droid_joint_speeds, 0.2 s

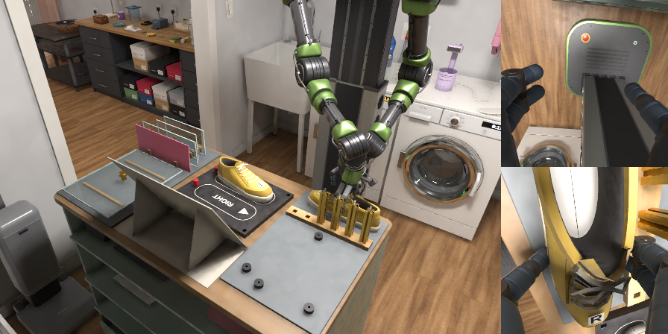R joints -54 31 44 20 -89 54, 396 220 917, 27 -1 -96, 96 -5 27, 64, tips 0 -43 145, 12 38 146, -12 39 147. L joints -5 -34 95 45 -65 74, 186 142 827, 0 0 -100, 0 -100 0, 83, tips 0 51 145, 12 -49 147, -12 -50 146. Torso joints 839. Base. Camera 1414 562 1748, -67 -49 -55, -59 81 0

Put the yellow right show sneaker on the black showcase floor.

[0.00, -0.03, 0.12, 0.02, -0.08, 0.04, 0.63, 0.000, 0.000, 0.000, 0.000, 0.000, 0.000, 0.000, 0.000, 0.000, 0.00, 0.00, 0.00, 0.00, 0.00, 0.00, 0.34, 0.000, 0.000, 0.000, 0.000, 0.000, 0.000, 0.000, 0.000, 0.000, 0.000, 0.000, 0.000, 0.00]
